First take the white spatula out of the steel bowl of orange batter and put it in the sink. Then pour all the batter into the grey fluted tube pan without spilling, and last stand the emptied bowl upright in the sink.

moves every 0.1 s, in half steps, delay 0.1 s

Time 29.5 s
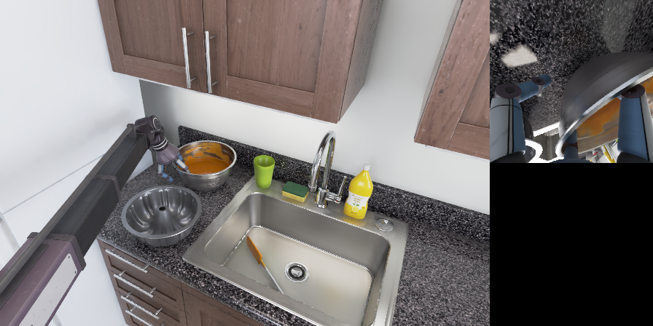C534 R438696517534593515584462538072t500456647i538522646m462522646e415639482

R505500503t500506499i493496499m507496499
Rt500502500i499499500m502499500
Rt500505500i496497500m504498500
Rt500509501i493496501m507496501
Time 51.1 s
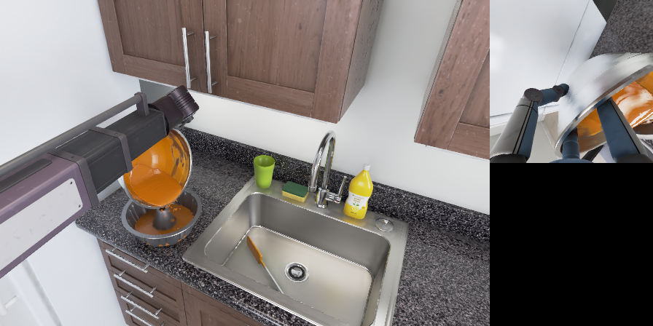C534 R424623465438561549548579463000t500488646i505502645m496501645e452585412

R513484490505504507500e517512479
R514480488507504507500e521512477
R516478487507504509500e521510475
R518476485507504509500e522510472
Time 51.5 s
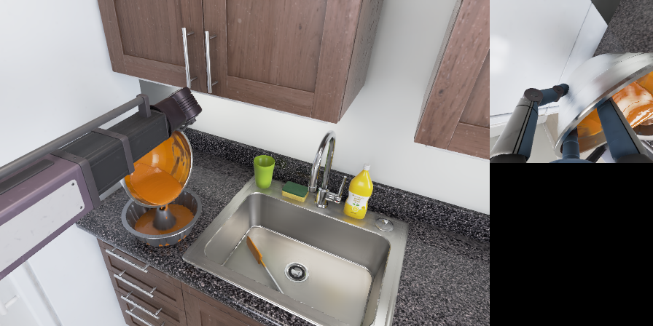C534 R426621464436558551545582464000t500488646i505502645m496501645e454585410

R518476485507504509500e522510472
R518474485510506513500e522512470
R518470483512506512500e523512466
R520464483512506514500e523512464
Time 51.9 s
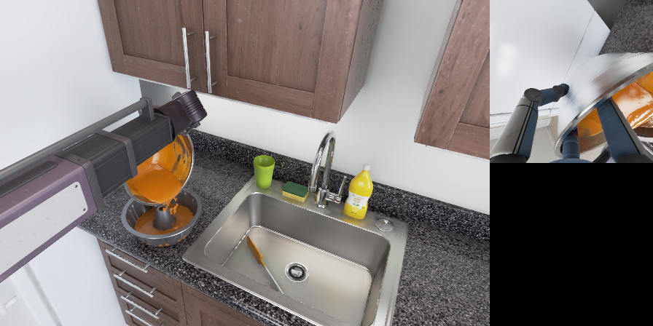C534 R429617462435552555540586467000t500488646i505502645m496501645e457585406

R519460481514506516500e523510464
R521454481515506518500e525510464
R521452479517506518500e525510462
R521448479517506518500e523508462
